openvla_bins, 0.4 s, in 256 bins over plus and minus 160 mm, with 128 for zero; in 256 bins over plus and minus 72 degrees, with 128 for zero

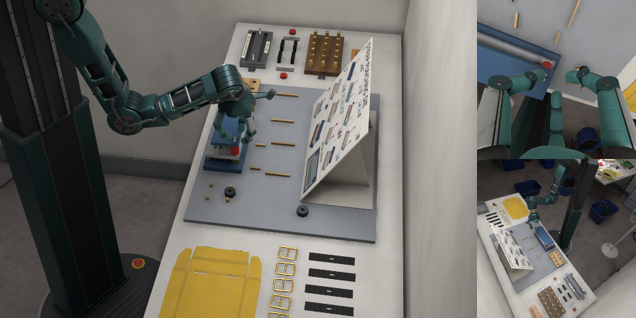R -2 -65 1851, 2 72 69, -31 66 -68, 33, tips 0 -28 152, 21 12 151, -20 11 151. Base. Camera 1358, -2 -73 -68

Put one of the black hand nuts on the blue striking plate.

126 152 112 128 142 141 67 128 127 129 131 129 130 125 130 130 128 128 128
